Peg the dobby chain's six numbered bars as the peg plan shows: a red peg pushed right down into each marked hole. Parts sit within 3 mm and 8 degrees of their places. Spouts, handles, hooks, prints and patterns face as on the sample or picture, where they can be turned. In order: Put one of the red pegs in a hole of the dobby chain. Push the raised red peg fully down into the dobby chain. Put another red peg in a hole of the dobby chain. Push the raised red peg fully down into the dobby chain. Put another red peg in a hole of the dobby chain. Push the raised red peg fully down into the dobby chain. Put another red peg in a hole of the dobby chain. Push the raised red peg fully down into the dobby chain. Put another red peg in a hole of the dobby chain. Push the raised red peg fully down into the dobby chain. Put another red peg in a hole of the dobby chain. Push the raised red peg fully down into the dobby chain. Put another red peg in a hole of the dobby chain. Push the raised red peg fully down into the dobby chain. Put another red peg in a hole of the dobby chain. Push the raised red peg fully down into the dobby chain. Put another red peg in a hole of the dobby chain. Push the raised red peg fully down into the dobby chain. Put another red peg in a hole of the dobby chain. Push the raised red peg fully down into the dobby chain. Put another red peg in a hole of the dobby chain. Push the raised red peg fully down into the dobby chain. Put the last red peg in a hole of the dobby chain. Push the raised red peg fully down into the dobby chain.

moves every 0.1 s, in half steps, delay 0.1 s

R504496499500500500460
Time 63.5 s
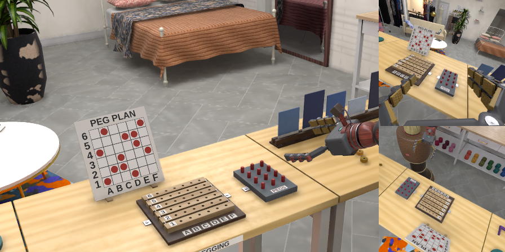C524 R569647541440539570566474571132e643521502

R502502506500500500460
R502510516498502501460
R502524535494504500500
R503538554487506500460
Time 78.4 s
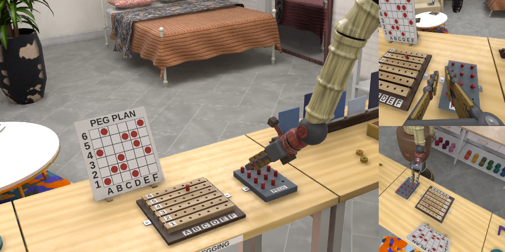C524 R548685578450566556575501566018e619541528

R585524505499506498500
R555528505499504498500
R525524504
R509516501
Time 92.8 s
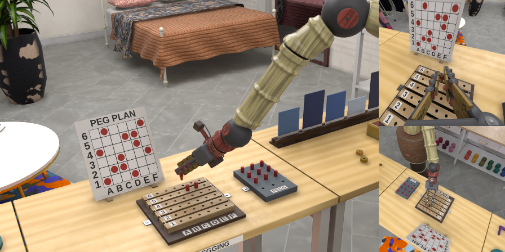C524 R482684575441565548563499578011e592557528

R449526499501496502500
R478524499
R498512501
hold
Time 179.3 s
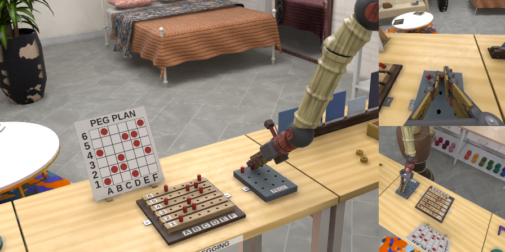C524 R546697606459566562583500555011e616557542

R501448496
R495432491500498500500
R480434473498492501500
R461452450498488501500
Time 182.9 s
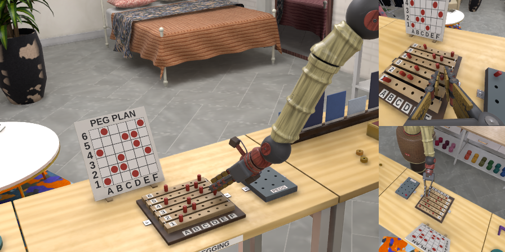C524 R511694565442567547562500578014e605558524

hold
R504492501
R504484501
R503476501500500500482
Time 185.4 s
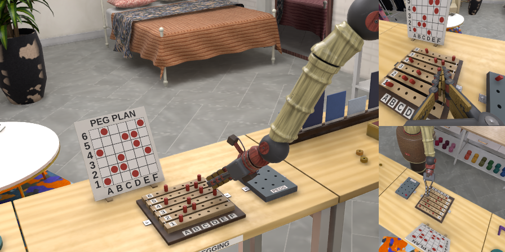C524 R509692566440565548563500578000e604558524

R508482504
R512458510497502499500
R531448533500506500500
R553460559500512500500
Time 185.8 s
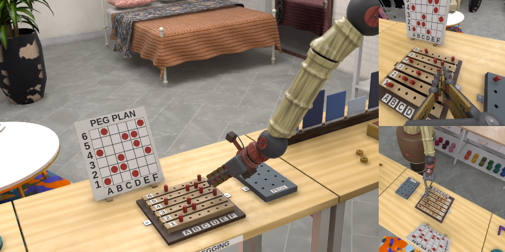C524 R510687568442567547563500577001e608552525

R567480578500516500500
R569492585500520500500
R572500587500520500500
R570502587502520499500
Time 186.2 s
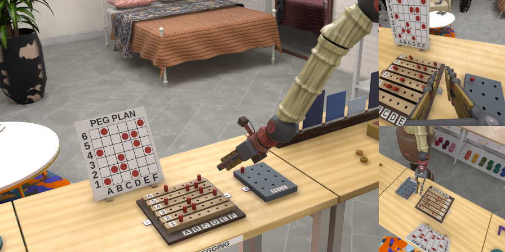C524 R522684582447567552571501571018e613550530

R567512580502518499500e503508537
R559522570500516500500e494516536
R540528545500510500500
R521526522502506499500
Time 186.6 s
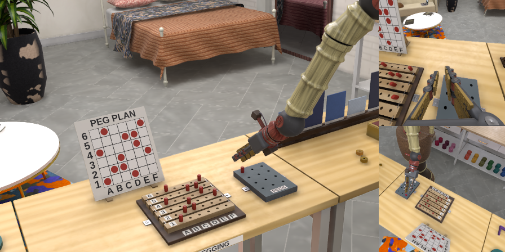C524 R535687598454567558579501562018e616550537

R508514504
hold
R502496499
hold
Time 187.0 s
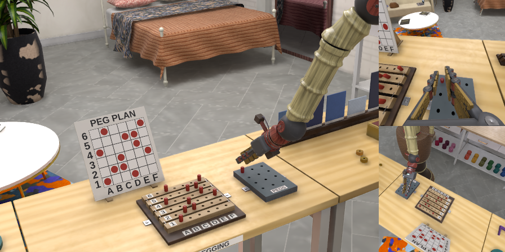C524 R537691601456567560580500560018e614553539

hold
hold
R502502499
R502510499
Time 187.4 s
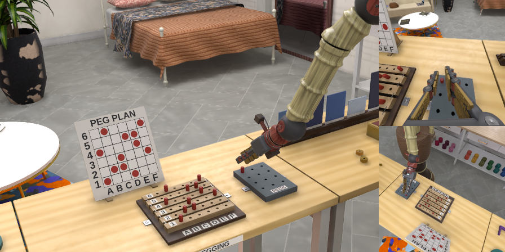C524 R537691602456567560580500559018e614553539

R504522499
R504528499
R504524499
R504514499
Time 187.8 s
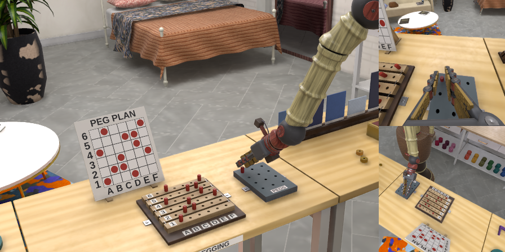C524 R537697601456567560580500559018e612558540

R502504499
hold
hold
R502496499500500500482
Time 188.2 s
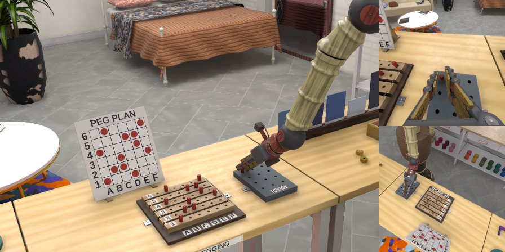C524 R537698601456567560580500559018e612559540

hold
hold
hold
hold
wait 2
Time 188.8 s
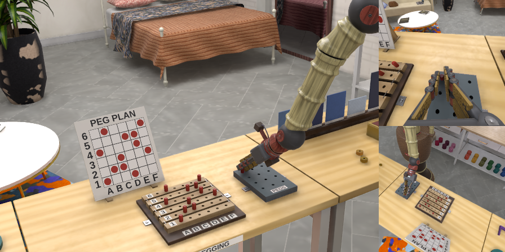C524 R537698601456567560580500559012e611559540

hold
hold
hold
R504484499
R504470499
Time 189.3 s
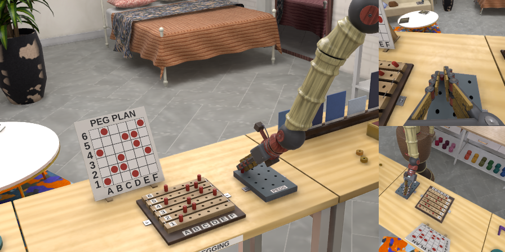C524 R537698601456567560580500559011e612558540

R501446496501498502500
R498432488500496500500
R486434467500492500500
R472452442500490500500
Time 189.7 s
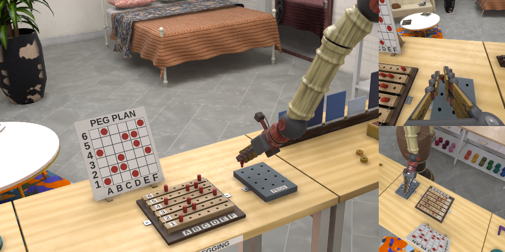C524 R536687599454566559579500561011e616552538

R459474421500486500500
R449488408500482500500
R450496403498480501500
R452498403498480501500
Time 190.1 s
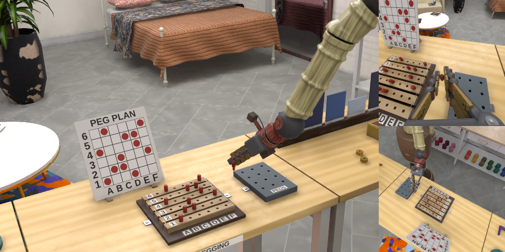C524 R525683580448567553571500570011e615547528

R452496404499478503500
R452496403501478502500
R452496403500478500500
R452498404498480501500
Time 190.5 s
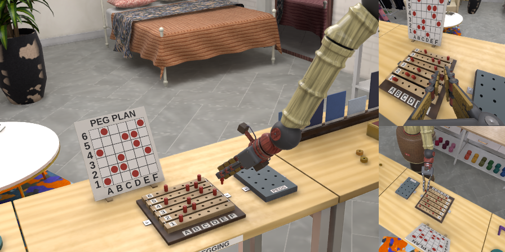C524 R516683562441566546561500579011e613548522

R455508412498484501500
R461518423498488501500
R475526449498492501500
R490526478499494503500
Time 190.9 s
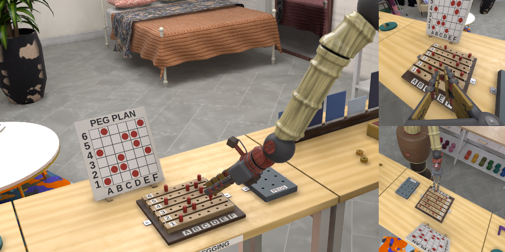C524 R506686544437567539553500585011e608551515

R502516495
hold
R504494501500500500500
hold
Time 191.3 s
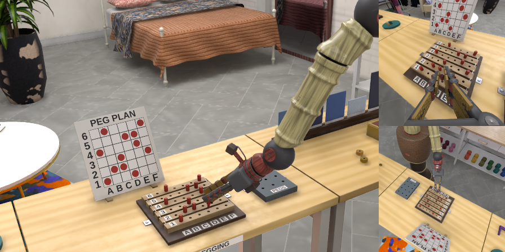C524 R506689543435566538551501586011e606554514

hold
R500504500
R500510500
R500516500
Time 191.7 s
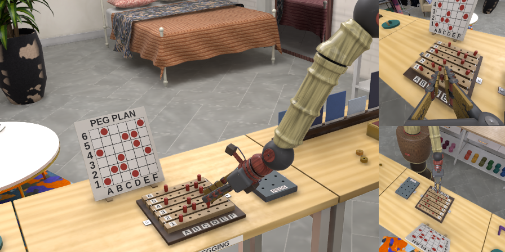C524 R505691543436566538551500586011e605555514

R502516499
R506514500
R508510499
R510508498
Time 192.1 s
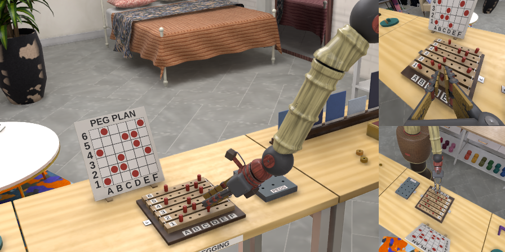C524 R505694543435566538551501586011e604558514

R510512498
hold
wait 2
R504502501
R502498499499500496510
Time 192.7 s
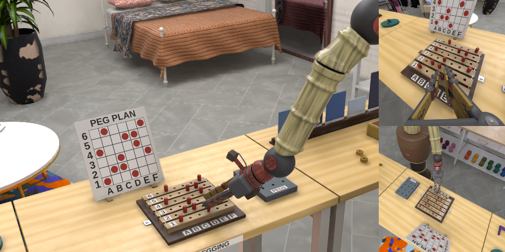C524 R506694543435565538551501586011e604558514

R500496500499500498507
R502496499
hold
hold
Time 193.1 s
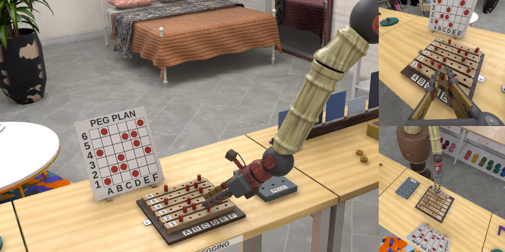C524 R505694543436566538551500586011e604558514

hold
R504494501
R504484501
R503474501500500500482
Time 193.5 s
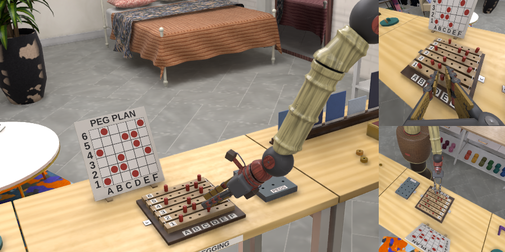C524 R505694543436566538551500586018e604558514

R502470499
R502472499
R498478501
R496486499
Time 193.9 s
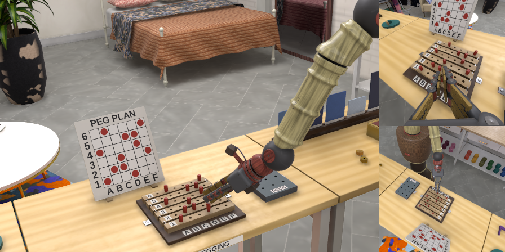C524 R505689543436566538551500586000e606554514

R496496499
R494496500
R496498499
R497500499
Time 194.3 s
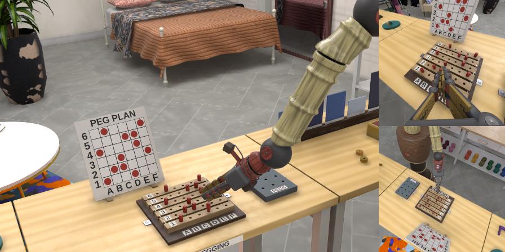C524 R504688543436566538551500586000e605554514

R500504500
R503506501
R506514500
R510520498
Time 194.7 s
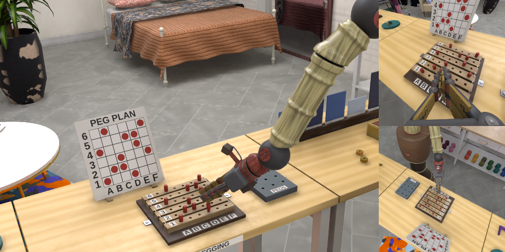C524 R503689543435566538551500586000e604555514

R513532500
R513540500
R515542501
R515538501
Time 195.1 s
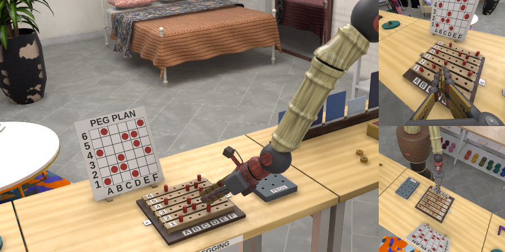C524 R503692543434565539551501586000e603558514

R517538500
hold
hold
R513526500
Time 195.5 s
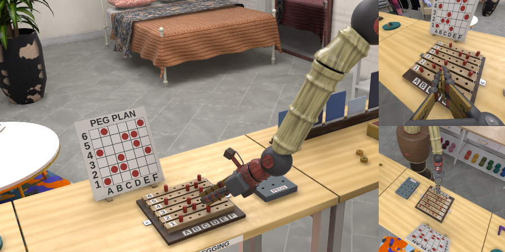C524 R503692543434564539551501586000e603559514

R508510499497500492540
R506480500498500494540
R509448497499500496540
R526422484500500500540
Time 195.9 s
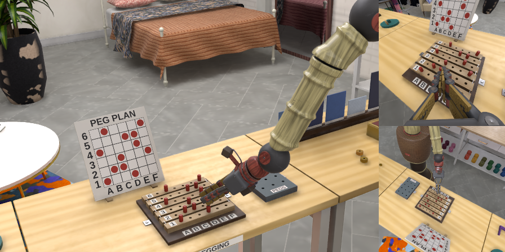C524 R503689543436567539551500586000e605554514

R549418471499500503540
R569434462500500500540
R573444461500500500540
R572452459500500500540
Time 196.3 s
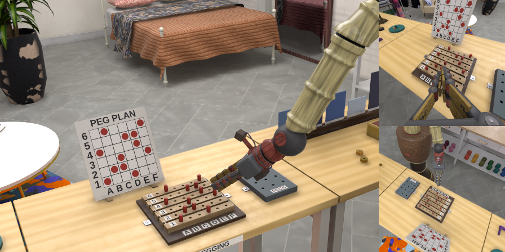C524 R515674536435566538551500586005e618541510

R567456463500500500540
R551466471499500498540
R534478481499500498540
R516490492500500500540
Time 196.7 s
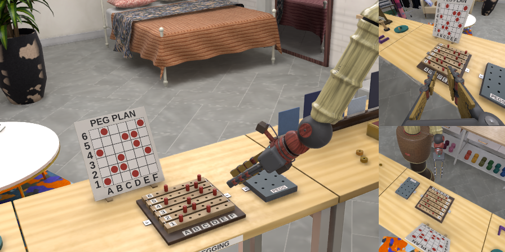C524 R525668530435566538551501586035e627535508

R508496497500502500540
R504496499500502500540
R504496499500500500540
R504496499500500500540
